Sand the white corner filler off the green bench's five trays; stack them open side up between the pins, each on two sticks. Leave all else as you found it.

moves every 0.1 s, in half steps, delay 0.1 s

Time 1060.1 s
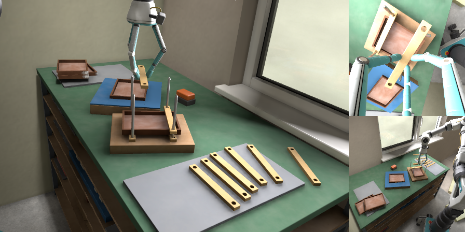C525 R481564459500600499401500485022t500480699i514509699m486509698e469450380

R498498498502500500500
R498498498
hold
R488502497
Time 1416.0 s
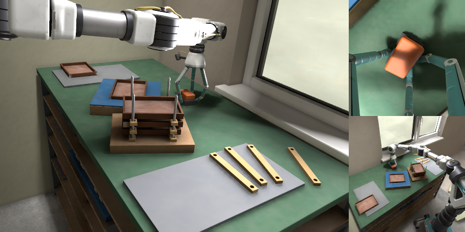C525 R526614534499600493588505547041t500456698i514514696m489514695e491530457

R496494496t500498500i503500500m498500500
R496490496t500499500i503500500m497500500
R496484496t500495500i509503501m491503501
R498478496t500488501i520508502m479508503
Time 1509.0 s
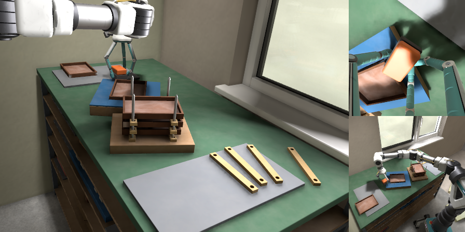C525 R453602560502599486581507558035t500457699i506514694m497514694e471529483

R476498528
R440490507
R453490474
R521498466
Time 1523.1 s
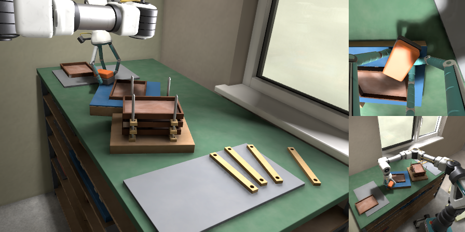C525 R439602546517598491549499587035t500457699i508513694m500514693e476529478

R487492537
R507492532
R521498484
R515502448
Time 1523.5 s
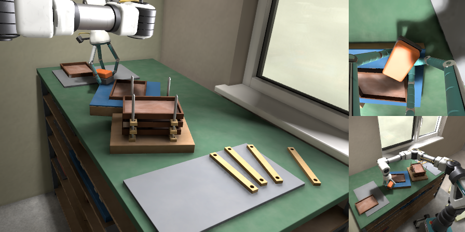C525 R438602548517598491549500587035t500457699i507514694m499514693e474529480

R491502467
R477496510
R487492537
R507492532
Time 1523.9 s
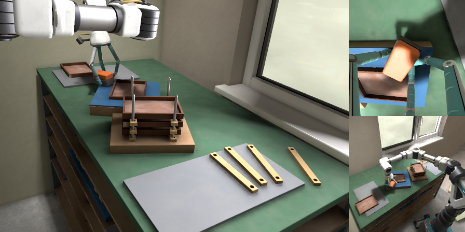C525 R438603545517598491549499587035t500457699i507514694m499514693e476529478

R521498484
R515504446
R493502468i484480491m507480493e513498487
R479496512
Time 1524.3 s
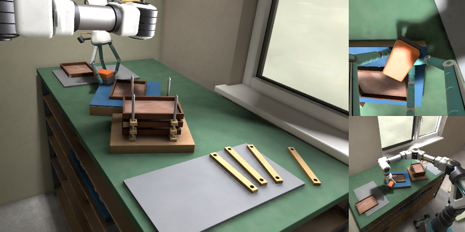C525 R439602546517598491549499587035t500457699i508513694m500514693e476529478

R487492537
R505494532
R519498490
R515502461i486481491m511481492
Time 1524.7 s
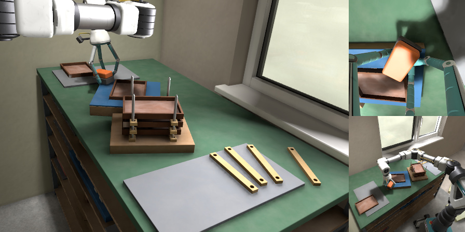C525 R438602548517598490549500587035t500457699i506514694m498514693e474528480

R494500474
R480496506i484482491m508482493
R488492527
R504492524
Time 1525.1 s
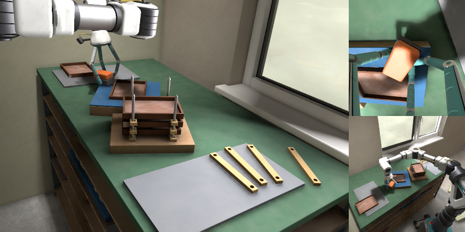C525 R438603546517598491549499587035t500457699i506514694m498514693e476528479

R517498488m510481493
R514502459
R496502472
R480496506
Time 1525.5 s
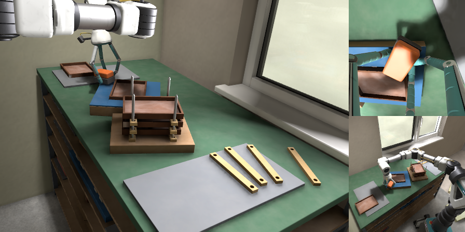C525 R439602547517598491549499587035t500457699i507514694m499514693e476528479

R488492527
R504492524
R517498488
R515502461
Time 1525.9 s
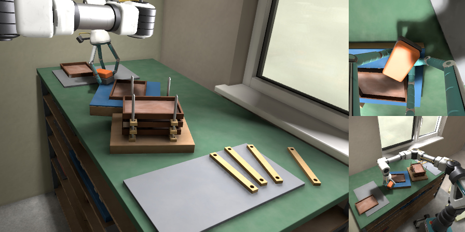C525 R438602549517598491549500587035t500458699i506514694m498514693e474528480

R494502474
R480496506
R488494527
R504492524
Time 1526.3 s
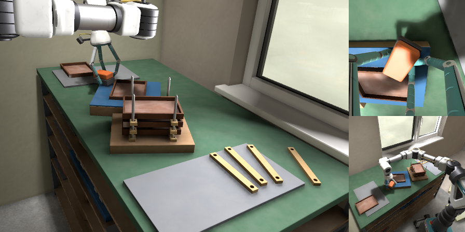C525 R438602546517598491549499587035t500458699i506514694m498514693e476529479

R519498488
R514502459
R494500472
R478496504i482481490m507480494
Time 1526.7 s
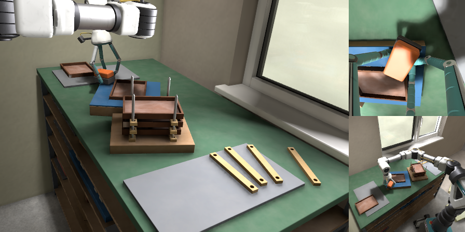C525 R439602547517598491549499587036t500458699i508514694m500514693e476528479

R486492527
R504494526
R519498488i485481491
R514502457
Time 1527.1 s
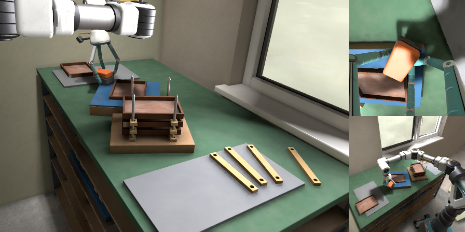C525 R438602549517598491549500587035t500458699i506514694m498514693e474529480

R490502455
R473498464
R471496462503496506500
R483494447505488512500
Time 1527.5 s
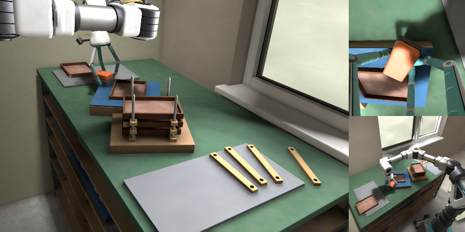C525 R438603543517598491549499587036t500458699i507514694m498514693e477529477

R502494428506484518500
R509494423506484520500
R505496443505488514500
R501496470
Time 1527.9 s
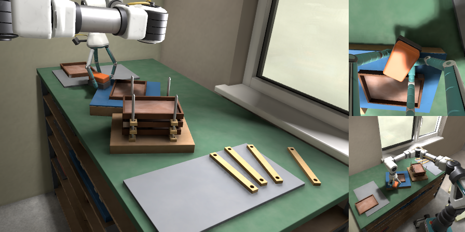C525 R436602534510599495543500590035t500458699i506514694m498514693e485529468

hold
hold
R498498498498500500500
hold
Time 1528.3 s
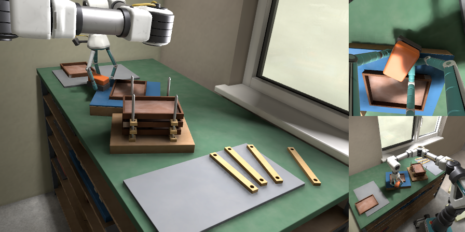C525 R436602531507600497540500592035t500458699i506514694m498514693e487529464

hold
R498496498
R495496516498504496500i484481490m508479493
R492496549495514486500e459496558
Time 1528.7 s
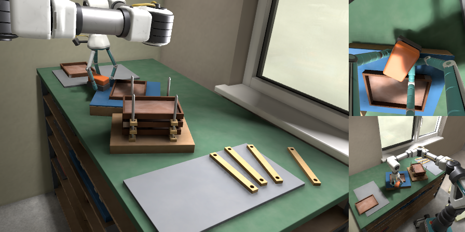C525 R436603530507600496540501592035t500458699i506514694m498514693e487529464

R489496581492522479500e430492593
R487496602490526473500e407492609
R498494589490522477500
R518492563495514484500
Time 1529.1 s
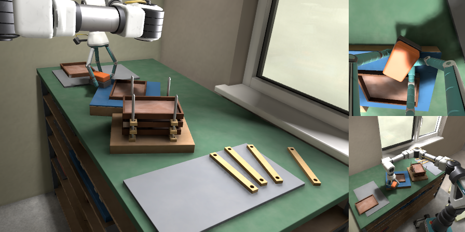C525 R436602541515598491549501587035t500458699i506514694m498514693e478528476

R529496513
R527502461
R506504453
R481498490
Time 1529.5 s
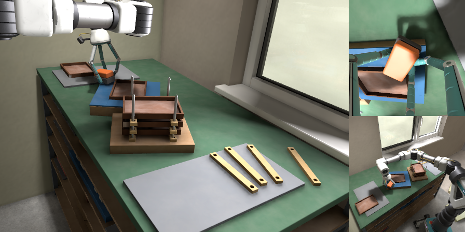C525 R439602547521597487554500584035t500457699i507514694m499514693e473528481

R480494526i483482490m506479494
R498492540
R517496509
R521500460i485482491m509479493
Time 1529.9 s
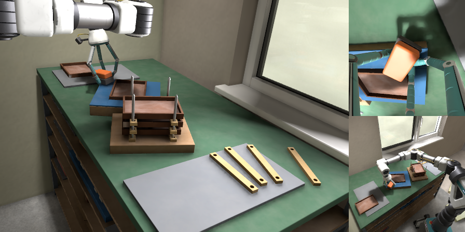C525 R438602548521597487554499584035t500458699i506514694m497514693e472528483

R504502451
R483498489i483483491m507479494
R480494526
R498492540
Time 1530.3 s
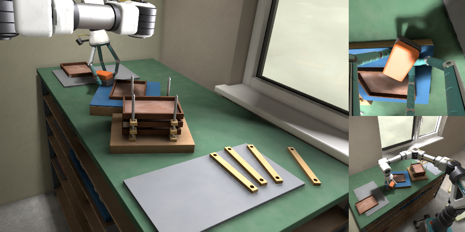C525 R439602544521597488554499584035t500458699i506514694m498514693e475528480

R515496509
R521500460i486482491m510478493
R504502451
R485498489i484482491m507479494
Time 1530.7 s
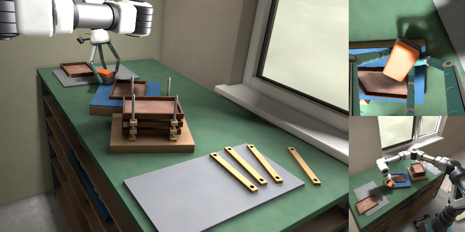C525 R439602547521597487554499584035t500457699i507514694m499514693e473528481

R482494526
R496492541
R513496513
R519502470
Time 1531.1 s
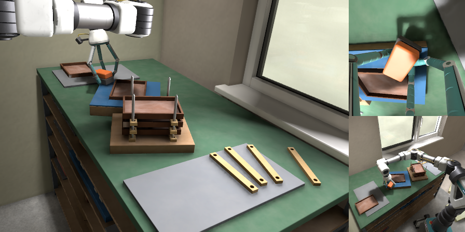C525 R438602548521597487554499584035t500458699i506514694m497514693e472528482

R505502461
R485498489
R482494518
R497492530
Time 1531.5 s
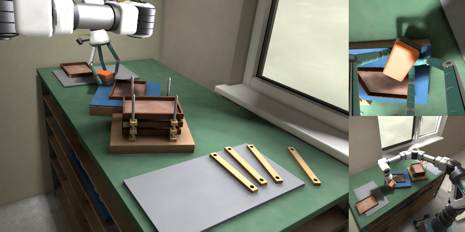C525 R439602545521597488554499584035t500457699i506514694m498514693e474528480

R513496507
R519502470
R504504451
R480500460
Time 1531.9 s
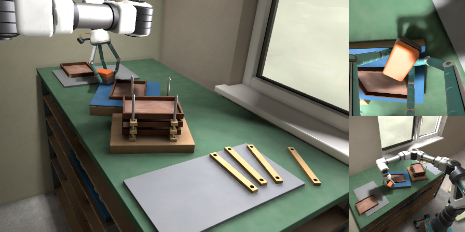C525 R439602547521597487554499584035t500457699i507514694m499514693e473528482

R472496460503494506500
R477492444507484515500
R493490426510476523500i485482491m509478493
R505488425510474525500
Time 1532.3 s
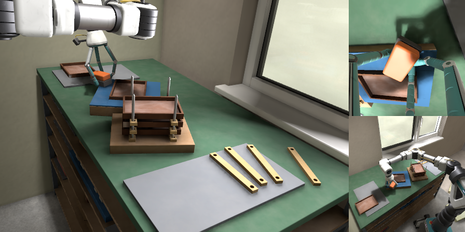C525 R436603540519598489551499586035t500458699i506514694m497514693e477529477

R505490443508480521500
R501494468
hold
hold
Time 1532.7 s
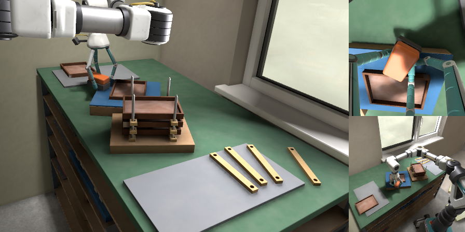C525 R436602531508600496540500592035t500458699i506514694m497514693e487529465

hold
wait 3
R498498500
hold
hold
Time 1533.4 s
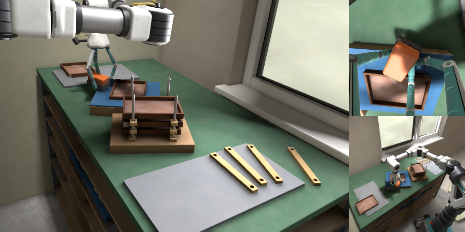C525 R436602530507600496540500592035t500458699i506514694m497514693e487529464

R500498498
hold
hold
R495498533497508490500
R492498569492516481500
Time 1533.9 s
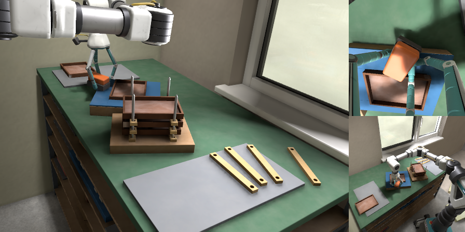C525 R436602531507600496540500592035t500458699i506514694m497514693e487529464

R489500599488524473500
R491500603488526473500
R507498576492518479500
R522496542
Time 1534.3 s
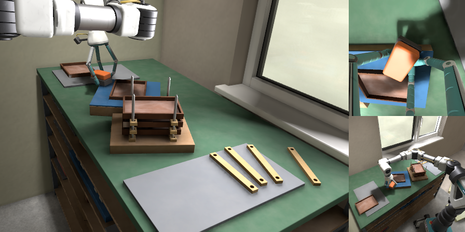C525 R436602545519597488551501586035t500458699i506514694m497514693e475529479

R525498492
R519504460
R496502474
R480496506i483483491m506478494
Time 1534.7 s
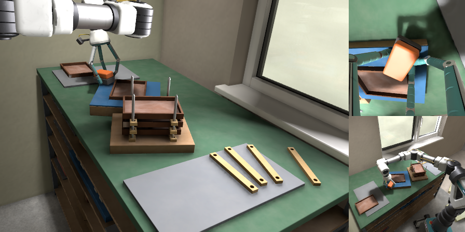C525 R439603546522597487553499585035t500457699i507514694m499514693e472529482

R488492527500502500500
R504492524m509478492
R519498488
R514504459
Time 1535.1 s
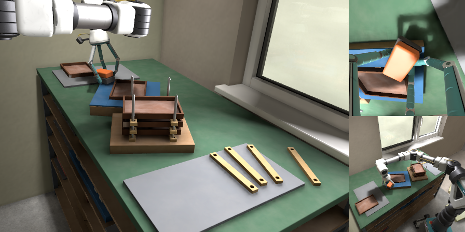C525 R439602549522596486554499584035t500457699i505514694m497514693e471529483

R496502474e513498489
R480496506m507478494
R488492527
R506492524
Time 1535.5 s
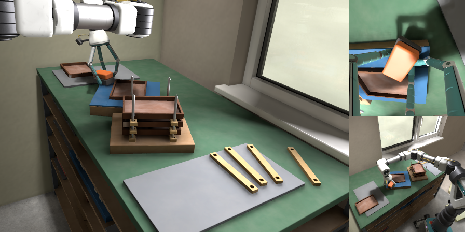C525 R438603547522597487554499584035t500458699i505514694m497514693e473528482

R519498488i486482491m510477492
R514502457
R494502452i485483491m508478493
R475498462500498500500
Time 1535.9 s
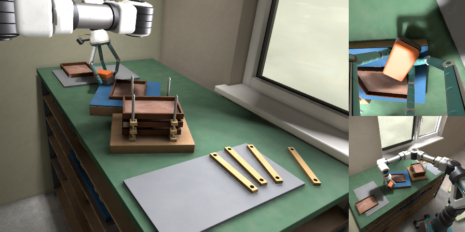C525 R439603546522597487554499584035t500457699i507514694m499514693e473528482

R474494454505490512500
R484490435510480521500
R501488424512476527500
R508488429512476525500
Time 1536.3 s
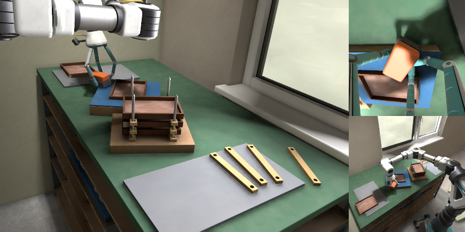C525 R436602538517598491548499588035t500458699i506514694m497514693e478529476

R504492455508484517500
hold
hold
hold
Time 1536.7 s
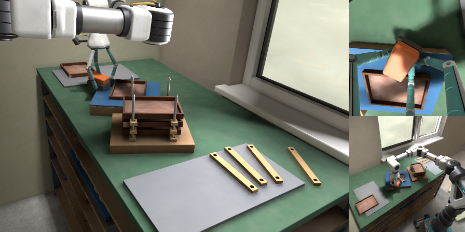C525 R436602531508600497540500592035t500458699i505514694m497514693e487529464

hold
R496498524495508490500
R495500553490516481500
R491500575488524473500
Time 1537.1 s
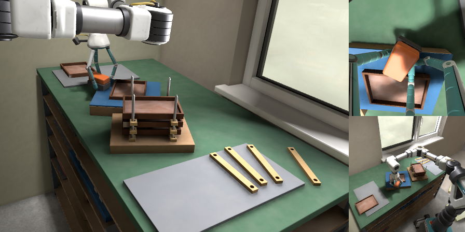C525 R437602532510599496542500591035t500458699i505514694m497514693e486529465

R493500579487524471500
R505498560492518479500
R517496535
R524502498499504494500
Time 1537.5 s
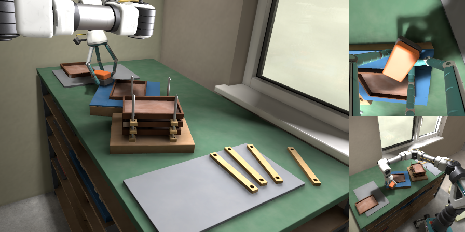C525 R437602544522597487553500585035t500458699i505514694m497514693e474529480

R518504474
R492502477
R475498486500498502500
R473494468505490512500
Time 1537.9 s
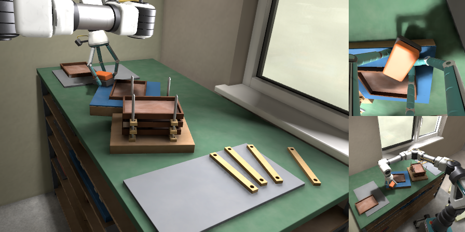C525 R439603542524596487553499585035t500458699i506514694m497514693e474529480

R485490441510480523500
R501488426513476529500
R508488431512478527500
R504492455508486519500
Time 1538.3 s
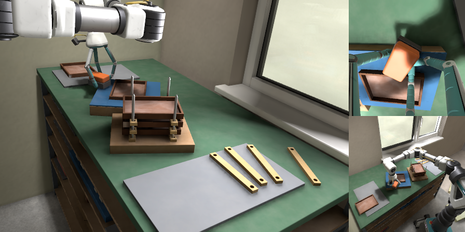C525 R436602534513599494545500590035t500458699i505514694m497514693e481529472

R498496478503492510500
hold
hold
R498496498
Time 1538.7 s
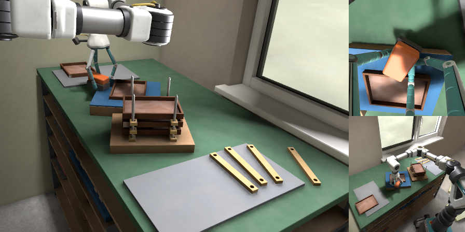C525 R436602531507600497540500592035t500458699i505514694m497514693e487529464

hold
R500486498
R498470498
R506444499500502500500
R520422500500504500500
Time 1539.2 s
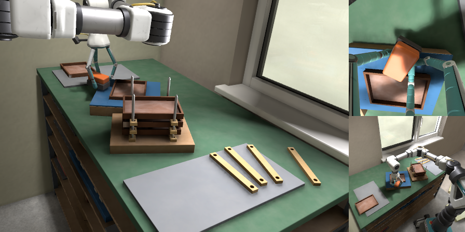C525 R436600531507600496540501592035t500458699i505514694m497514693e487529464

R552422501500508498500e514468481
R587444504498512498500
R615470506496516496500
R631488508496518496500
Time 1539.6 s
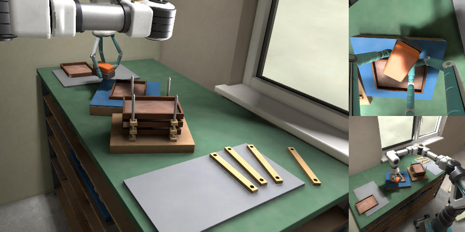C525 R443589531508600496543500590035t500458699i505514694m497514693e489524462

R637494508495518494500
R637496510495518494500
R637496508495518494500
R637498510495518494500
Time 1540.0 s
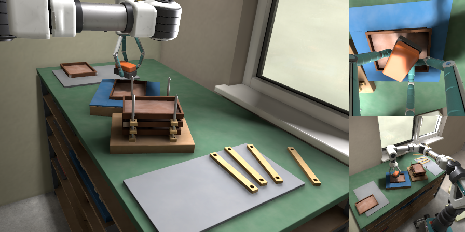C525 R466588533509599492552502585035t500458699i505514694m497514693e492523456

R637498508496520496500
R637500508497520494500
R637504508497520494500
R635510508497518494500
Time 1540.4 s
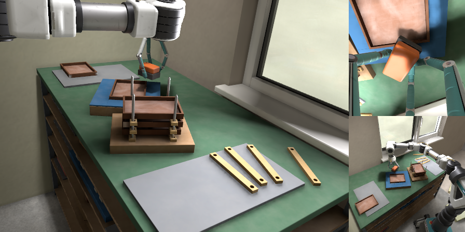C525 R489589534509599488562504579035t500458699i505514694m497514693e493523454

R633520508495518494500
R629534508495518494500
R615554506496518496500
R597578503498514496500
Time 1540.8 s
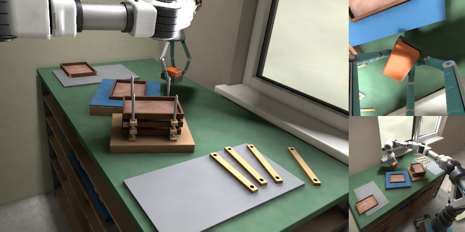C525 R511592536510598484570504572035t500458699i505514694m497514693e491523458

R566592502498510496500
R536596501
R514582499
R502562498
